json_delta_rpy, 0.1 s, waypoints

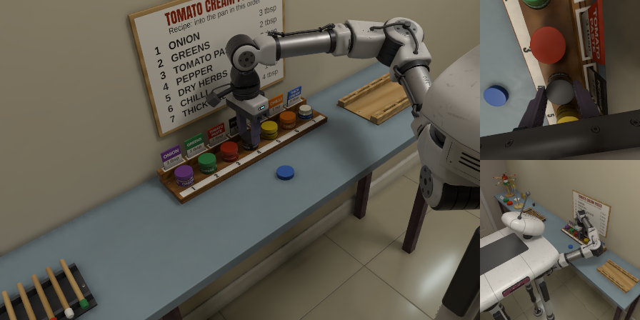R 697 129 773, 1 0 -100, 100 1 1, 42. Base. Camera 16 618 1379, 65 -43 -63, -61 -79 -8

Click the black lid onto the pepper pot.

{"arm": {"position": {"x": 0.1, "y": -0.2, "z": -17.8}, "rotation": {"roll": 0.0, "pitch": 0.4, "yaw": 0.0}, "grip": 0.29}, "base": {"forward": 0.1, "left": 0.4, "turn_left": 0.0}}
